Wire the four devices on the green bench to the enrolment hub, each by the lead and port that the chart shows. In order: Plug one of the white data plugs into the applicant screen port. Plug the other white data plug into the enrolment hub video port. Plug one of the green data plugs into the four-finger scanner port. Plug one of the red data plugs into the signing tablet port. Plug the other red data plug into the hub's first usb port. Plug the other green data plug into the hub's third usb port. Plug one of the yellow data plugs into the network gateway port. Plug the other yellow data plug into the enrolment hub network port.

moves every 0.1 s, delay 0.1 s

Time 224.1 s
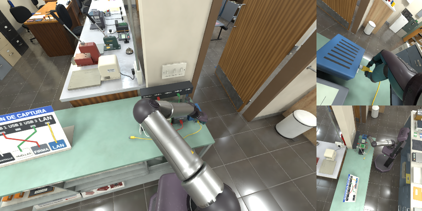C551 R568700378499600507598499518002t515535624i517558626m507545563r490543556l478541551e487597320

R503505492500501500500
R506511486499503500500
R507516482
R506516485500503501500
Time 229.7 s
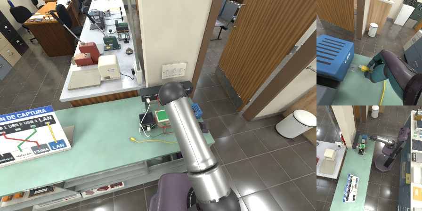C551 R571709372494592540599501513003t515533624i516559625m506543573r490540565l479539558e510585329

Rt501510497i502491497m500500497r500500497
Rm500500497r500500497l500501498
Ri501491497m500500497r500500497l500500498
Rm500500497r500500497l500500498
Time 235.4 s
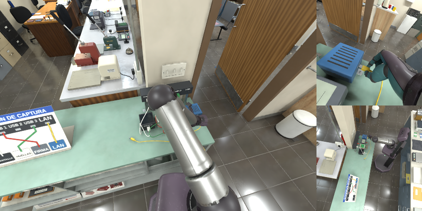C551 R568700379497593538597494523002t515535624i516559625m506546562r490543555l478542551e500584324

hold
R499500501
R498499501
R498498501
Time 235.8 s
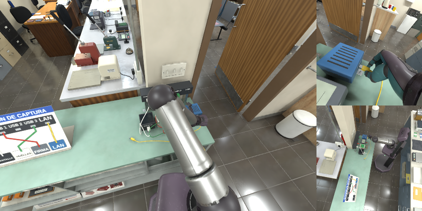C551 R568700379497593538597494523002t515535624i516558625m506546562r490543556l478542551e500584324

hold
R498498501
hold
R498498501
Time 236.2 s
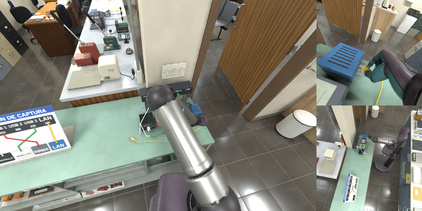C551 R568700379497593538597494523002t516535624i516558625m506546562r490543556l478542551e500584324

hold
R500499502
R500500503
R500501504
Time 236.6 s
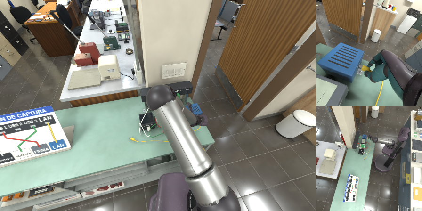C551 R568700379497593538597494523002t515535624i516558625m506546562r490543556l478542551e500584323

hold
hold
R499499503
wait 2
R499499502
R500499501
R500500500
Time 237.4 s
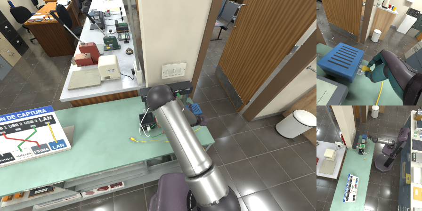C551 R568700380497593538597494523002t515535624i516558625m506546562r490543556l478542551e500584324

hold
R500501501
hold
hold
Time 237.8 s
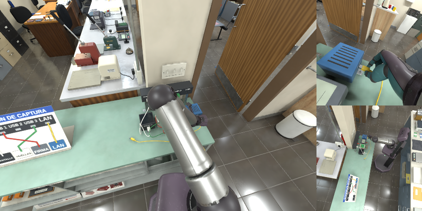C551 R568700379497593538597494523002t515535624i516558625m506546562r490543556l478542551e500584324

R501500501
hold
R501500501
R501500500t506530486i506472486
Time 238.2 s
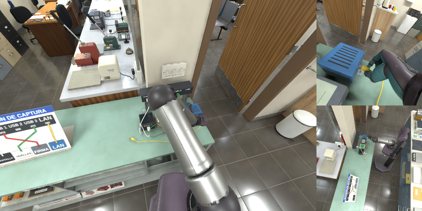C551 R568701380497592538597494523002t516535624i516558625m506546562r490543556l478542551e501584324

Rt506533483i507469483
hold
hold
R500499501
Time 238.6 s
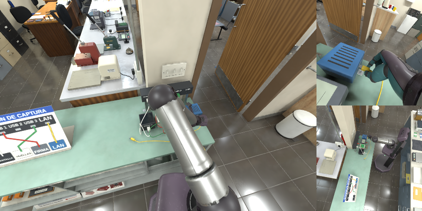C551 R568701380497592538597494523002t516535624i516558625m506546562r490543556l478542551e501584324

R499499502
R498499503
R497500504
hold
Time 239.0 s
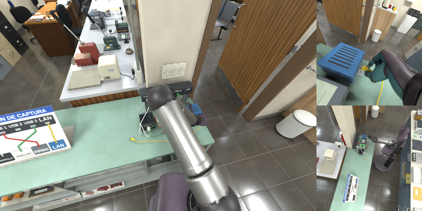C551 R568701380497593538597494523002t515535624i516559625m506546562r490543556l478542551e500584324

R498499504
hold
hold
hold
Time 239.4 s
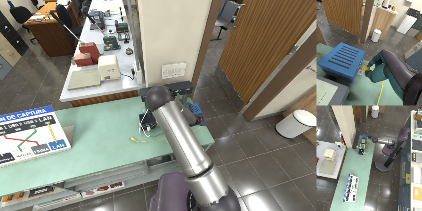C551 R568701380497593538597494523002t514536623i516559625m506546562r490543556l478542551e499585324

R497499505i507467482
R496499506
R495499509
R493499511
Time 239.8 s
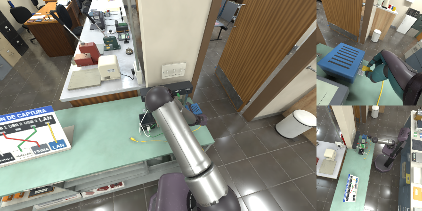C551 R568701381497593537597494522002t514536623i516559625m506546562r490543556l478542551e498586324

R491499514
R491500514t506533483
R492500512
hold
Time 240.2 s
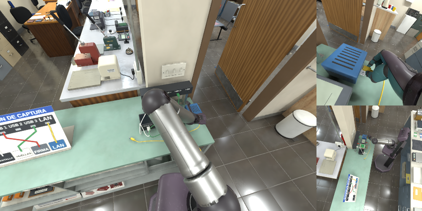C551 R566701383497593537597494522001t511537623i516560625m506546562r490543556l478542551e495588323

R494500507
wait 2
R495499506
R495499507
R495499508
R494499509
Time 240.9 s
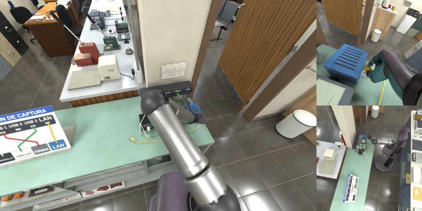C551 R566701384497593537597494522001t511537622i516560625m506546562r490543556l478542551e494589323

hold
R494499509
hold
hold
R495499505t505516494i503481493
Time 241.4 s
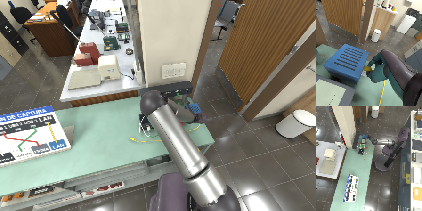C551 R566701384497593537597494522000t509538622i515560625m506546562r490543556l478542551e493590323

R496499501t501500500i500499500
R497500498t501498500i500502500
R499500495t501495500i500502499
R500500493t501492501i500502499m500499503r500499502l500499501
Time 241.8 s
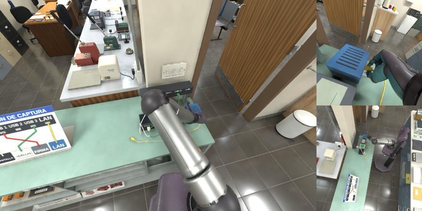C551 R566701384497592538597494523004t510537622i515566626m506546562r490543556l478542551e495589322

Rt503493501i500501499r500500504l500500503
Rt504495502m500499507r500499504l500499503
R502498497m500499504r500497504l501498506
R503489492t502499501m500499507r500498504
